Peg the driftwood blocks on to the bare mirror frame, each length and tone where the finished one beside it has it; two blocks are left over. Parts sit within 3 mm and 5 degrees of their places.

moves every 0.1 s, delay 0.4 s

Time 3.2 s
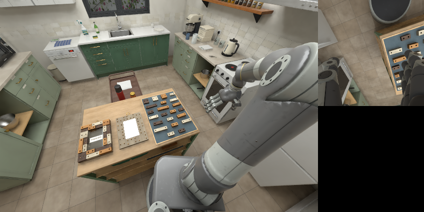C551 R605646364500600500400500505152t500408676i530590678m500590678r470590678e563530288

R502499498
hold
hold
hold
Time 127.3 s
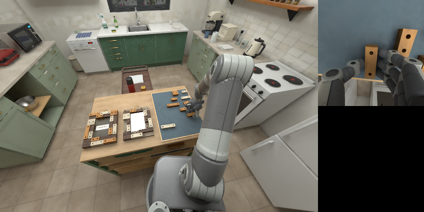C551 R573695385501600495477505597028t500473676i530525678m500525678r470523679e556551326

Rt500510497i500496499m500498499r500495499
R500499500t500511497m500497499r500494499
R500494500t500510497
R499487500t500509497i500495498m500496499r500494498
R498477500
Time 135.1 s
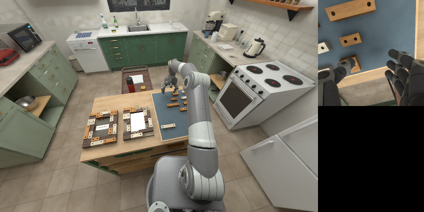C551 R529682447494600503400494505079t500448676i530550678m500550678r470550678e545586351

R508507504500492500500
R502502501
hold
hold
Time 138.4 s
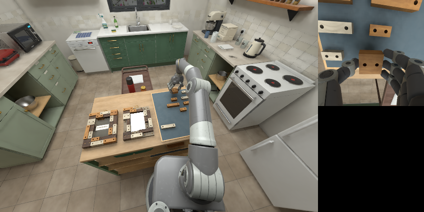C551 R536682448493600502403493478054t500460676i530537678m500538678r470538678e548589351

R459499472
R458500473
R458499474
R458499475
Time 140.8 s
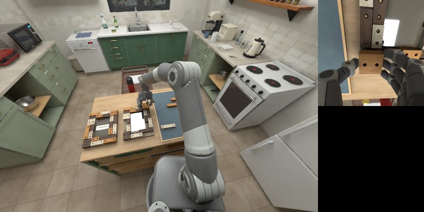C551 R469687403492600503402493480054t500460676i530537678m500538678r470538678e522562335

R500506499
R500504500
hold
hold
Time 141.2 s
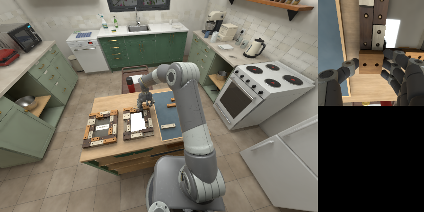C551 R469690403493600503402494480054t500460676i530537678m500537678r470538678e521563336

Rt500504499i500498500m500498500r500498500
R500500500t500499500i500499500m500499500r500499500
Rt500498500i500502500m500502500r500502500
R500498500t500497500i500503500m500503500r500503500
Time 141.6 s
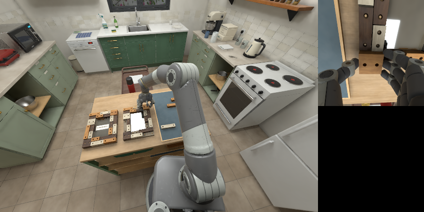C551 R469691403492600503402493480054t500460676i530537678m500538678r470538678e521563337

R500496500t500497500i500505500m500505500r500505500
R500492500t500494500i500506500m500506500r500506500
R501487499t500495500i500506500m500505500r500505500
R501484499r500504500
R500489500m500502500
hold
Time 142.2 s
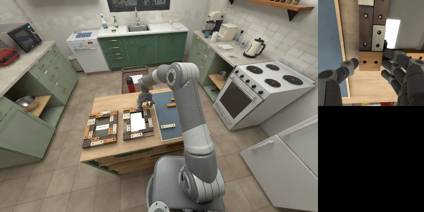C551 R469690403493600503402493480061t500456676i530540678m500541678r470541678e521562336

hold
hold
hold
hold
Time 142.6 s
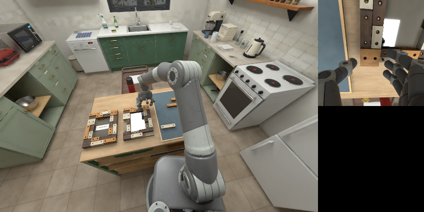C551 R469685403493600503402493480069t500452676i530545678m500545678r470545678e522560334

hold
hold
R501500499
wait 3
R511494504500506500500t500505500i500492500m500495500r500495500
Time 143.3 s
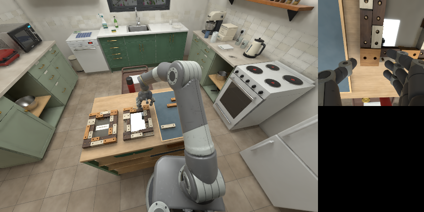C551 R469685403493600503402494480069t500452676i530545678m500545678r470545678e522560334

R522489508500512499500i500490500
R533491512500516498500t500505500i500495500r500495500
R538495514499517498500t500505500i500496500m500495500r500495500
R539498515499517498500t500505500i500498500m500495500r500495500
R541499515499517498500t500505500m500495500r500495500
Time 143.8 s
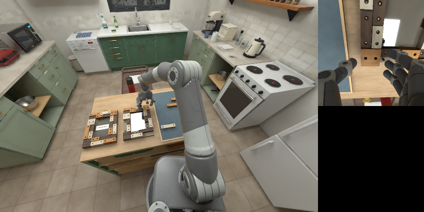C551 R473683404493600504401494486066t500454676i530542678m500543678r470544678e524558333

R540499514499517498500t500503500m500499500r500499500
R541500515499518498500t500505499i500497500m500498500r500497500
R541501515499518498500t500502500i500500501m500499500r500499500
R540501515499517498500t500504499i500498500m500497500r500497500
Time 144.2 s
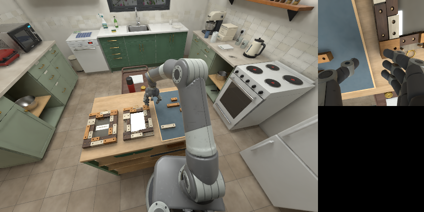C551 R489681410497600504401497512055t500459676i530537678m500538678r470538678e527558333

R540500514499517499500t500499500i500501500m500499500r500499500
R540500515499517499500t500499500r500501500
R541501515499517498500m500501500r500501500
R540501515499517498500
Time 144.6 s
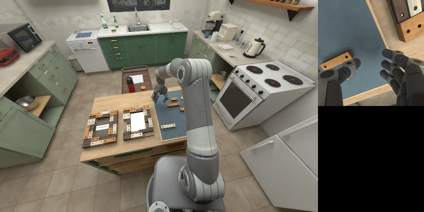C551 R507681416501600502408500538049t500463676i530535678m500536678r470536678e532560335

R540501515499517499500
R541501515498518499500
R540501515498518499500
R540501515498517499500
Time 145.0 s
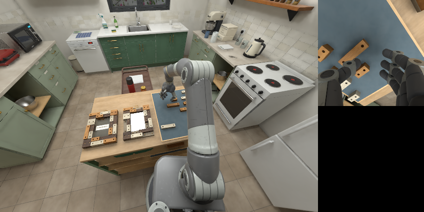C551 R525682423503600500421502561049t500463675i530536678m500535678r470536678e536563339

R541502514499517499500
R541503515499517499500
R539505514498517499500
R536507513498517500500
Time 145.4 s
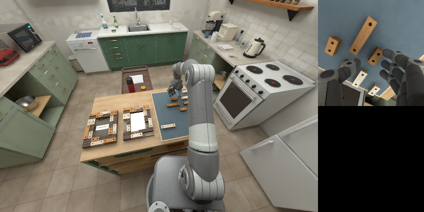C551 R543682429504600496440505580049t500463675i530536678m500535678r470536678e542571344

R526511510499515500500
R516513506499513500500
R506509502499508500500
R501503501
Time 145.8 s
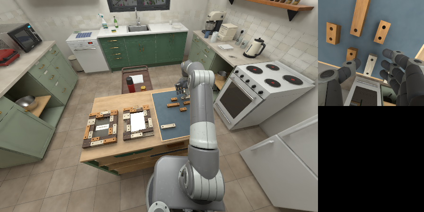C551 R560684435503600492463509593049t500463675i530536678m500535678r470536678e548583349

hold
hold
R500510500501500499500t500503500i500496500m500496500r500496500
R501519500t500504500i500495500m500495500r500495500
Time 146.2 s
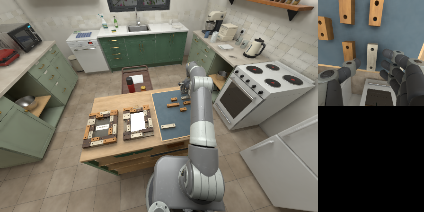C551 R566688438501599490479510597049t500463675i530536678m500535678r470536678e550590351

R501520500r500495500
R500514500t500504500i500495500m500495500r500495500
R500507500t500504500i500496500m500496500r500495500
Rt500504500i500496500m500496500r500495500
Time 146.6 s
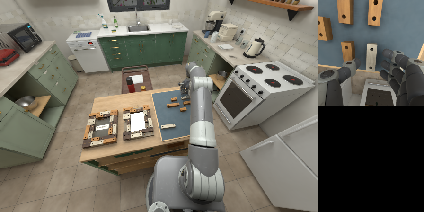C551 R566691438502600491479510597047t500463675i530535678m500534678r470534678e550591352

R500500500t500504500i500496500m500496500r500495500
Rt500504500i500496500m500496500r500495500
Rt500504500i500496500m500496500r500495500
Rt500504500i500496500m500496500r500495500
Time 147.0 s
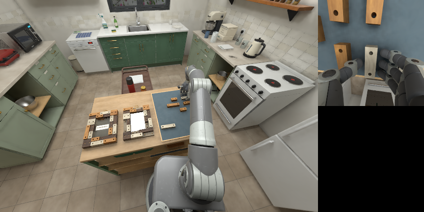C551 R566696438502600491479509597037t500468675i530529678m500528678r470528678e551593353

Rt500504500i500496500m500496500r500495500
Rt500499500i500496500m500496500r500499500
R500499500i500501500m500495500
R500494500t500503499i500499500m500500499r500498499
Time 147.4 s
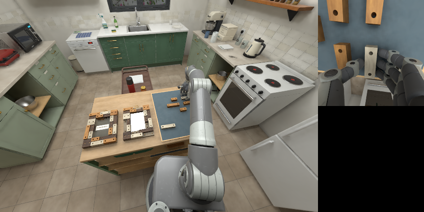C551 R566696438502600491479509597028t500472675i530525678m500524678r470523678e550593353

R500487500t500507498i500498499m500500499r500496499
R498477499t500510498i500496499m500499499r500495499
R493470497t500508498r500496499
R476474492m500497499
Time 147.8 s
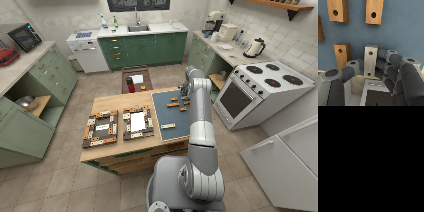C551 R566696438502600491479509597026t500471676i530523678m500521678r470521678e550592352

R458484488501500500500m500496499r500495498
R448492485
R447496484
R448499484
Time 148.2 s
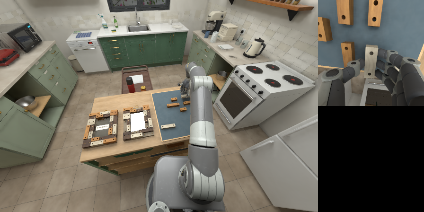C551 R564685437502600491479509597025t500474675i530523678m500522678r470521678e548584350

R448499484
R448499484500500500500
R448499484
R448500484
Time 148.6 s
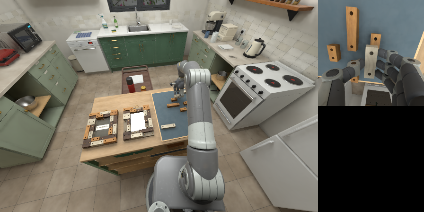C551 R542682431502600492479508597024t500474675i530523678m500522678r470520678e537573345

R448500485501500501500
R448500485
R448499484
R448499484
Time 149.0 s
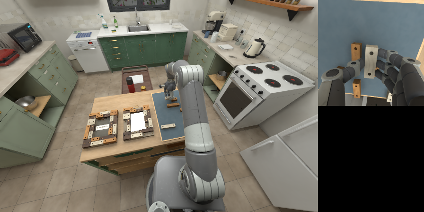C551 R519682423503600493479508597024t500474675i530523678m500522678r470520678e526568341

R448500484500501500500
R448501484
R448501484
R448501485501500501500
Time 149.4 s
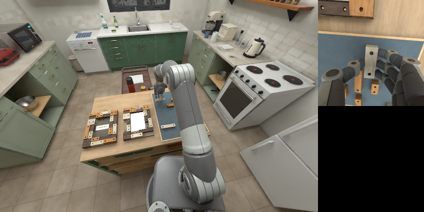C551 R495682417502600494479507597024t500474675i530523678m500522678r470520678e516566337

R449501485
R454503486
R461506488
R471508492
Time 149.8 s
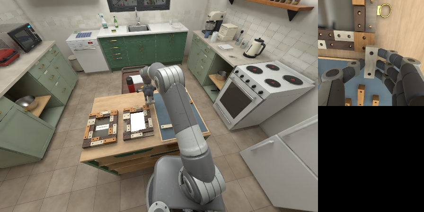C551 R472682410502600494480507598024t500474675i530523678m500522678r470520678e505567334

R481508494501500501500
R492505497
R498501499
hold
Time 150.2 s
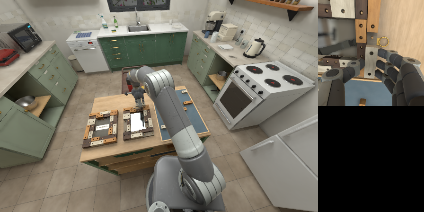C551 R453684404502600494480506598024t500474675i530523678m500522678r470520678e496571332

R500500500500500500500
R500500500
R500501501502498500500
R501501502503497500500
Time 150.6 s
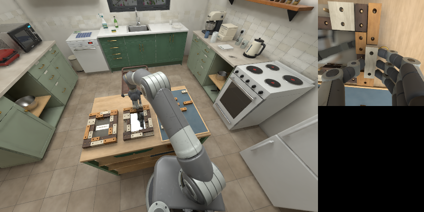C551 R450686403501600495480505598024t500474675i530523678m500522678r470520678e495572332

R500501502
R500502501
R501505500
R501507499
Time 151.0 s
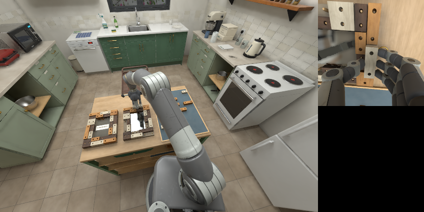C551 R450687403501600497478503597024t500474675i530523678m500522678r470520678e495571331

R501508498
R500507499
R500504499
hold
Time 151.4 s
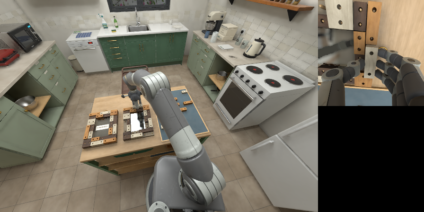C551 R450688404501600498477502597024t500474675i530523678m500522678r470520678e495572332

hold
R500500500
Rt500505499m500498500r500497499
Rt500502500i500499500m500499500r500499500
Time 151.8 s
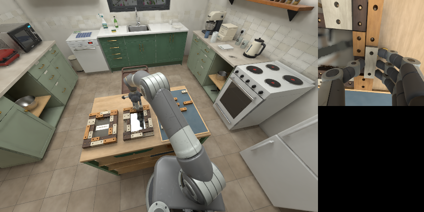C551 R450691403501600498477502597024t500474675i530523678m500522678r470520678e494573332

R500499500t500499500i500501500m500501500r500501500
Rt500498500i500502500m500502500r500502500
R501497500t500497500i500504500m500504500r500503500
R501493500t500496500i500505500m500505500r500504500
R502488500t500490500i500511500m500511500r500513500
R509483501t500492500m500510500
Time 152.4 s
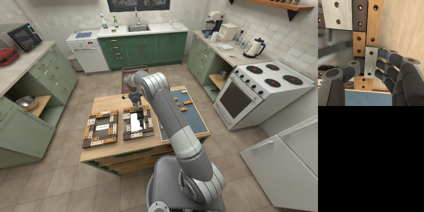C551 R450691403501600498477502597026t500473676i530524678m500523678r470521678e494573332

R520481502
R535485504500501500500t500497500
R547492506
R553497507499501500500
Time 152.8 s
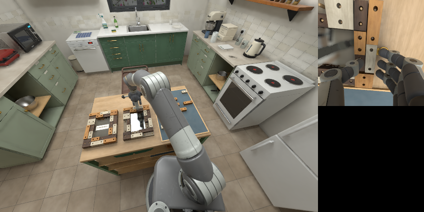C551 R451687403501600498477502597039t500467676i530531678m500530678r470529678e496569331

R553498506
R553499506499501500500
R553499506
R553500506499501499500
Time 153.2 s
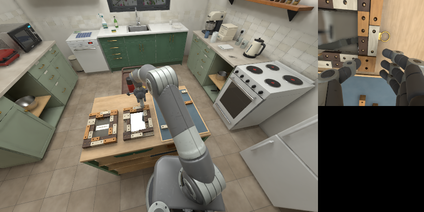C551 R467682406501600498478502598049t500463676i530536678m500535678r470535678e506562330

R553500506
R553501506499501500500
R553501506499502500500
R553501507
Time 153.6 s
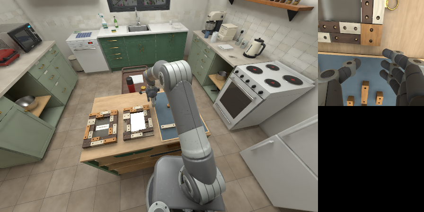C551 R490681408501600497479503598049t500463676i530536678m500535678r470535678e517558331

R552502506
R547504505500501500500
R540506504
R528509503499501499500
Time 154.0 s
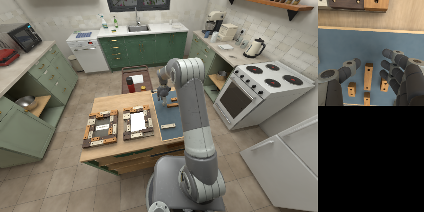C551 R514682411501600496481504598049t500463676i530536678m500535678r470535678e527557333

R517511502
R508508502
hold
hold
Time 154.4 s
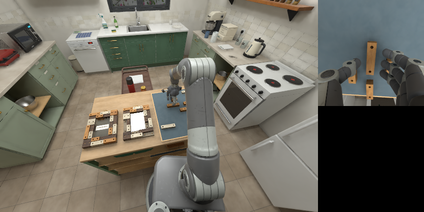C551 R533684413501600496482504598049t500463676i530536678m500535678r470535678e535559335

hold
hold
hold
R500510500500501501500t500505500i500495500m500495500r500495500
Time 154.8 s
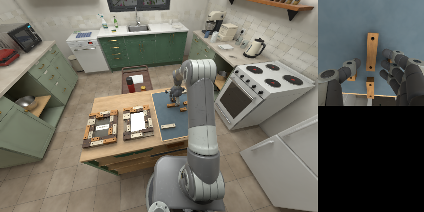C551 R536686413501600495483505598049t500463676i530536678m500535678r470535678e536560336

R500521501
R501522501501501501500t500505500i500495500m500495500r500495500
R500515500t500505500i500495500m500495500r500495500
R500507499t500505500i500495500m500495500r500495500
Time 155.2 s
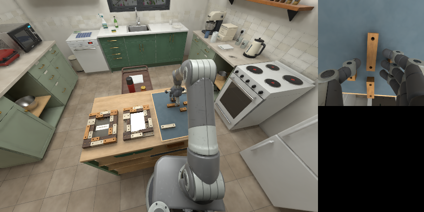C551 R536688414501600495483505598048t500463676i530535678m500535678r470535678e536561337

Rt500505500i500495500m500495500r500495500
Rt500505500i500495500m500495500r500495500
Rt500505500i500495500m500495500r500495500
Rt500505500i500495500m500495500r500495500
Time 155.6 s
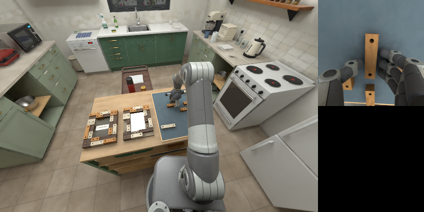C551 R536695414500600496484504599035t500469676i530529678m500528678r470528678e537564339

Rt500502500i500495500m500495500r500494500
Rt500501500i500499500m500499500r500499500
Rt500504498i500499499m500499499r500498499
R500499500t500508498i500498499m500498499r500498499
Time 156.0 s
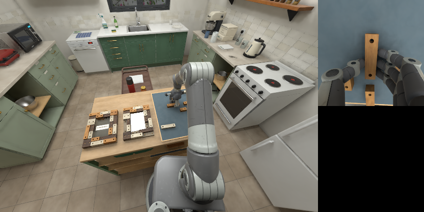C551 R536695414500600496484504599026t500474676i530523678m500523678r470523678e537564339

R500494500t500509497i500496499m500497499r500496499
R500486500500499500500i500496499m500496499r500496499
R498477499500494500500i500495498r500495498
R494471496500488500500
R478475489500484500500m500495499
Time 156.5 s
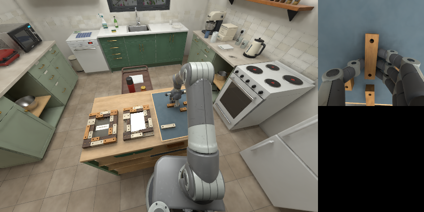C551 R536695414500600496484504599025t500474676i530523678m500523678r470522679e537564339

R462483480500482500500
R452491476500482499500
R450496476500482499500
R450499476500482500500
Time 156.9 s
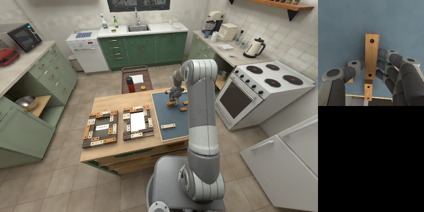C551 R534684412501600497472503596024t500475676i530522678m500522678r470522678e536557333

R451499476500482501500
R450499475500482501500
R451499476500482500500
R451499476500482500500
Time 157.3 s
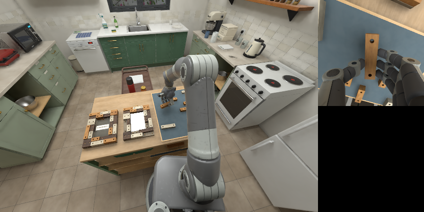C551 R514681402502600498447503584024t500475676i530522678m500522678r470522678e528551327

R451500476499482501500
R452500475499483501500
R451500475500482501500
R450500476501482500500
